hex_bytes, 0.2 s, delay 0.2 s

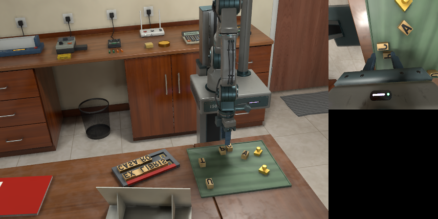R 221 865 1261, 0 100 0, 16 0 -99, 44. Base. Camera 928, -3 49 87, 100 5 0

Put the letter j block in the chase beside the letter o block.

8008008008008008009A1800800800
